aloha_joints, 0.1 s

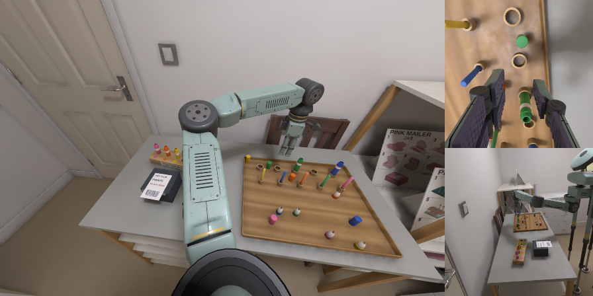R joints -25 107 88 88 73 93 35, 741 -196 151, 0 0 -100, 99 -16 0, 34. Torso joints 604. Base. Camera 239 11 580, 73 10 -67, 13 -99 0
[-0.429, 1.863, 1.529, 1.531, 1.276, 1.625, 0.612, 0.28, 0.604, 0.000, 0.000, 0.000]

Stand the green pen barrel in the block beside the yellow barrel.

[-0.299, 1.855, 1.557, 1.447, 1.289, 1.616, 0.573, 0.28, 0.604, 0.000, 0.000, 0.000]
